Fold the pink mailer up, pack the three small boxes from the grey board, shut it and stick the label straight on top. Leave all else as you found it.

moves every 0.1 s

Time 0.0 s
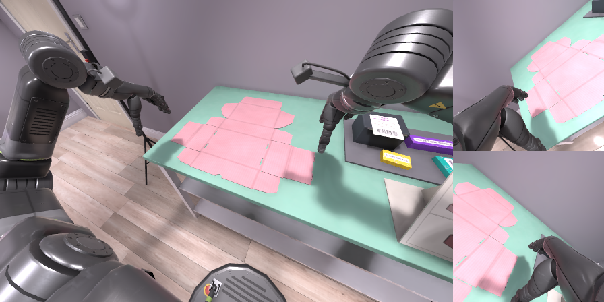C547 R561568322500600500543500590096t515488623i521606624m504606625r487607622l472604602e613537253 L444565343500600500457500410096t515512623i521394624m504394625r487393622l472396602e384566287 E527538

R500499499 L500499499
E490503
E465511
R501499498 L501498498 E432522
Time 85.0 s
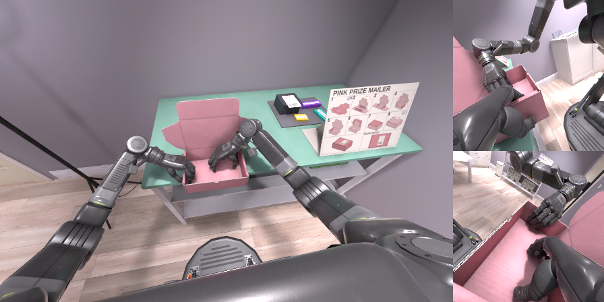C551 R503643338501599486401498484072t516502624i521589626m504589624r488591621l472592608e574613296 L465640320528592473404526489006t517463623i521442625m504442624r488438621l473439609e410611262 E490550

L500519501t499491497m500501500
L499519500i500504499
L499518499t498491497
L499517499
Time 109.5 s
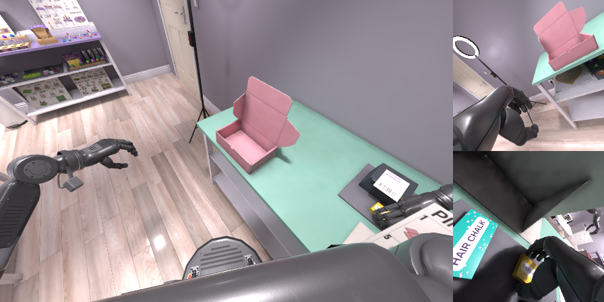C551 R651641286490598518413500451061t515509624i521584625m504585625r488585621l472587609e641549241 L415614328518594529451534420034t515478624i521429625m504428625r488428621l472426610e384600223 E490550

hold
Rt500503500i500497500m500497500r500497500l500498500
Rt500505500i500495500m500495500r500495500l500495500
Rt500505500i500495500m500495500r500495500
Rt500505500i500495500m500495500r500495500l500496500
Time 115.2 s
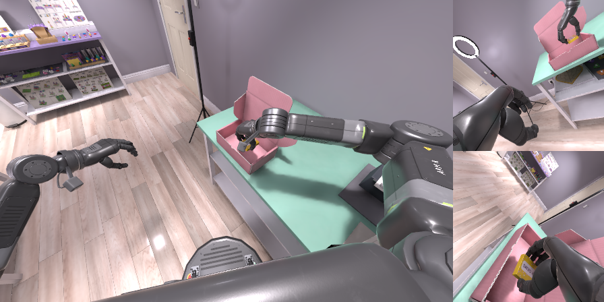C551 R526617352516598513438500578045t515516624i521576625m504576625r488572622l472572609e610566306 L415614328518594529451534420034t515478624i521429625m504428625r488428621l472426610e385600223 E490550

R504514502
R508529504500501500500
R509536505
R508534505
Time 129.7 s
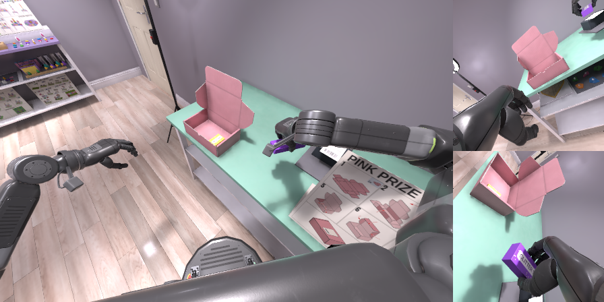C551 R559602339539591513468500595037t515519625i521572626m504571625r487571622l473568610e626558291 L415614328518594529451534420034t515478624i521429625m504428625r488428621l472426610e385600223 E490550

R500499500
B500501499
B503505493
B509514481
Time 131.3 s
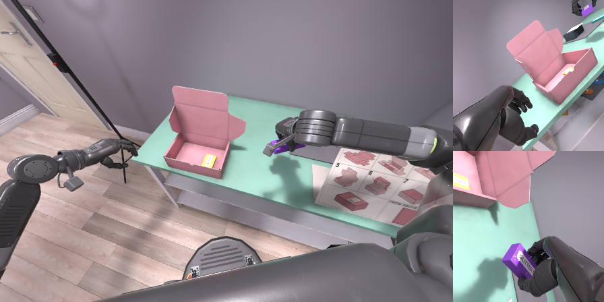C551 R560601338539591513468500595037t515519625i521571626m504571625r488571622l473568610e627558290 L416615328518594529451534420034t515478624i521429625m504428625r488428621l472426610e384600225 E490550

B510515479
B503505492
hold
hold
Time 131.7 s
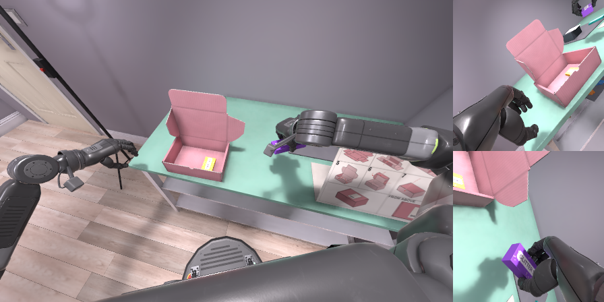C551 R560601338539591513469500595037t515519625i521571626m504571625r488571622l473568610e627558290 L416614328518594529451534420034t515478624i521429625m504428625r488428621l472426610e385600223 E490550

hold
hold
hold
hold
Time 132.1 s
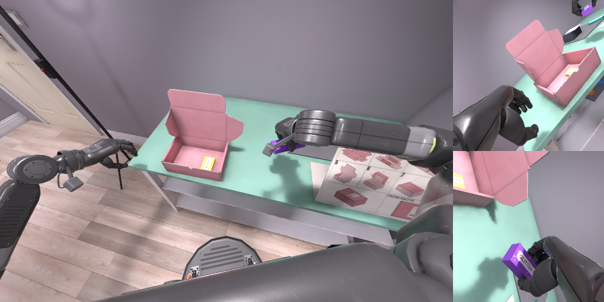C551 R559601339539591513469500595037t515519625i521571626m504571625r488571622l473568610e626558291 L415614328518594529451534420034t515478624i521429625m504428625r488428621l472426610e385600223 E490550

hold
hold
R478512498500492500500
R454525497500484500500
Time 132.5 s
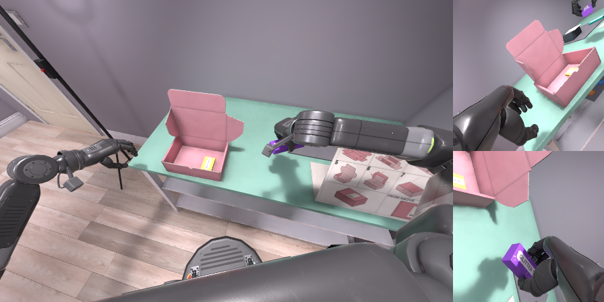C551 R559602339539591513468500595037t515519625i521571626m504571625r488571622l473568610e624559293 L415614328518594529451534420034t515478624i521429625m504428625r488428621l472426610e385600223 E490550

R442530497500480500500
R442526499500480500500e467519529
R442519501500481500500t500513498m501496499r500498499e464514529
R443513503500481501500
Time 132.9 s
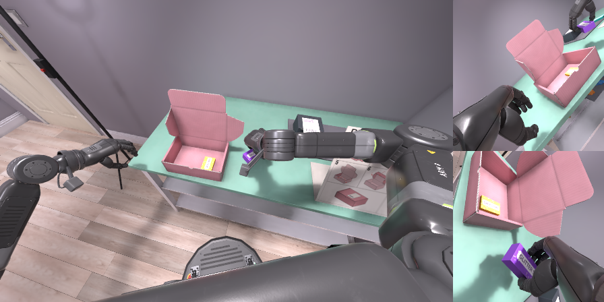C551 R532614338533591524440501580037t515519625i521571626m504571625r488571622l473568610e610567306 L415614328518594529451534420034t515478624i521429625m504428625r488428621l472426610e385600223 E490550

R443509505500481501500
R444506506500482501500
R445503507500483501500e462503520
R447500508501483500500e463499518
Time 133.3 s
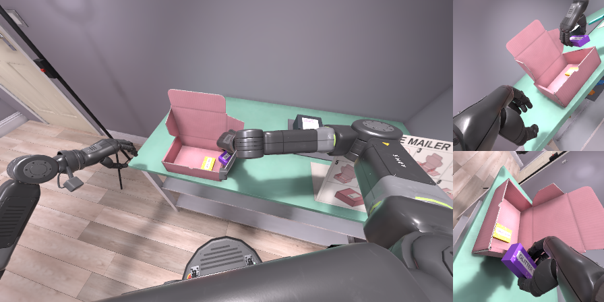C551 R508618341525591532421501562037t515519625i521571626m504571625r488571622l473568610e594571315 L415614328518594529451534420034t515478624i521429625m504428625r488428621l472426610e385600223 E490550

R447499509501483500500e463497516
R447498510500483501500
R448498509500483501500
R448498509500483501500
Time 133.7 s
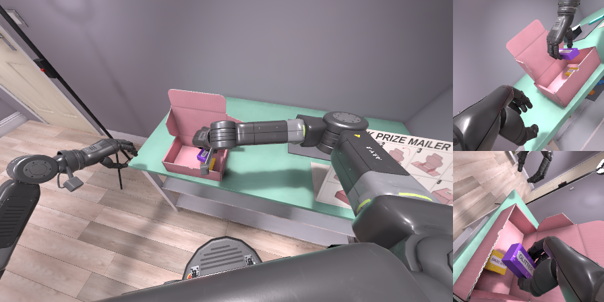C551 R485618345517591537408501540037t515519625i521571626m504571625r488571622l473568610e578570320 L416614328518594529451534420034t515478624i521429625m504428625r488428621l472426610e385600223 E490550

R448498510500483501500
R451498509500484501500
R469498505500490501500
R490498502
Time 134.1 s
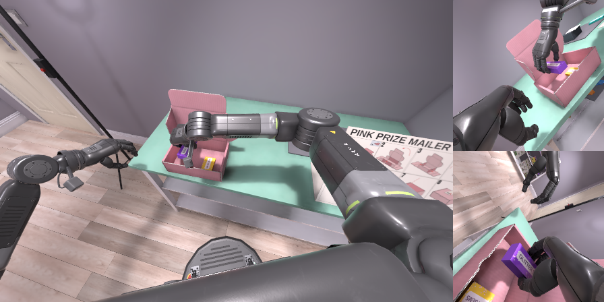C551 R466618348509591540402501521037t515519625i521571626m504571625r488571622l473568610e563569322 L416614328518594529451534420034t515478624i521429625m504428625r488428621l472426610e385600223 E490550

hold
hold
hold
hold
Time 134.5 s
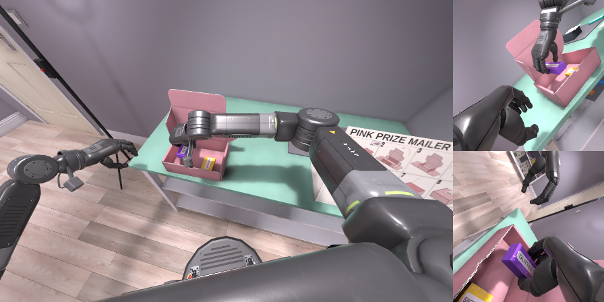C551 R465618348508591540402500520037t515519625i521571626m504571625r488571622l473568610e563569323 L416614328518594529451534420034t515478624i521429625m504428625r488428621l472426610e385600223 E490550

hold
R502499498
hold
hold
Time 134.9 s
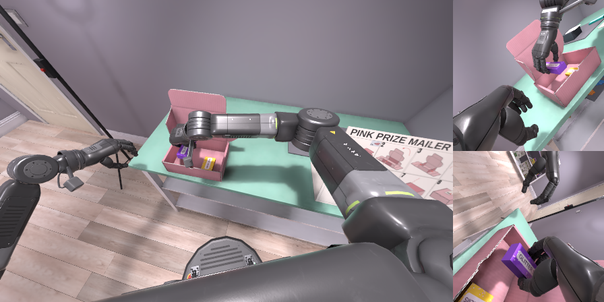C551 R465618348508591540402500520037t515519625i521571626m504571625r488571622l473568610e564569322 L416614328518594529451534420034t515478624i521429625m504428625r488428621l472426610e385600223 E490550

hold
hold
R501514500t501513498r500499500e499505499
R501529500e499513497
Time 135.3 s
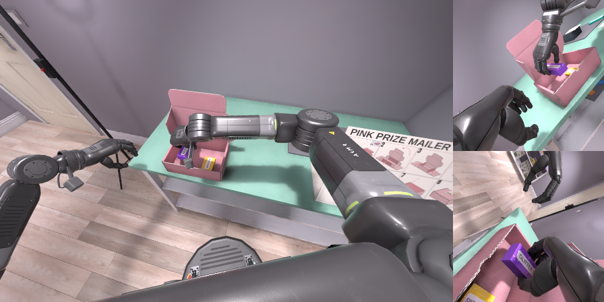C551 R465622348508591539402500520037t515519625i521571626m505571625r488571622l473568610e563570322 L416614328518594529451534420034t515478624i521429625m504428625r488428621l472426610e385600223 E490550

R502536500
R502533501
R501532500
R501529500
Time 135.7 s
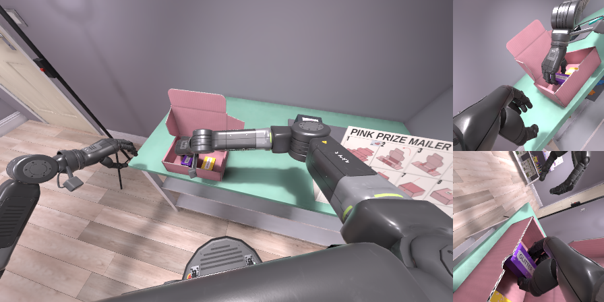C551 R465636348508592539402500520037t516519625i521572626m505571626r488571622l473568610e563578320 L416614328518594529451534420034t515478624i521429625m504428625r488428621l472426610e385600223 E490550

R501522499
R501514499t500510498i500496499m500497499
R501506499t500503500i500499500m500499500r500499500
Rt500499500i500501500m500501500r500501500l500501500
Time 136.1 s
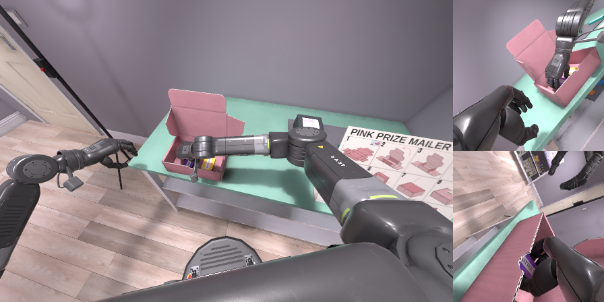C551 R465642348508591540402500520039t516518625i521572626m504572626r488572622l473568610e562582318 L416614328518594529451534420034t515478624i521429625m504428625r488428621l472426610e385600223 E490550

Rt500499500i500501500m500501500r500502500l500502500
Rt500498500i500502500m500502500r500502500l500503500
Rt500498500i500502500m500502500r500503500l500503500
Rt500495500i500506500m500506500r500506500l500507500
Rt500494500i500509500m500508500r500508500l501511500
Rt500496500l500509500
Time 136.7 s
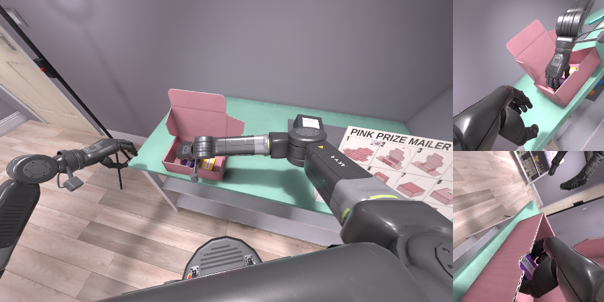C551 R465642348508591540402500520051t515513625i521579626m504578626r488578622l473577610e562582318 L416614328518594529451534420034t515478624i521429625m504428625r488428621l472426610e385600223 E490550

Ri500503500l500507499
hold
Rt500501500i500499500l500502500
hold
hold
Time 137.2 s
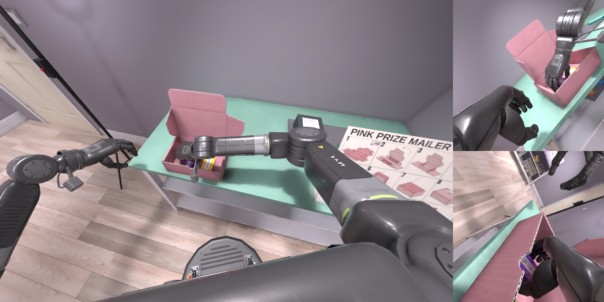C551 R465642348508591540402500520055t515512625i521582626m504582626r488582622l473584609e562582318 L416614328518594529451534420034t515478624i521429625m504428625r488428621l472426610e385600223 E490550

R501480500
R501461499e502477508
R500449498e503470510
R504450496500499500500
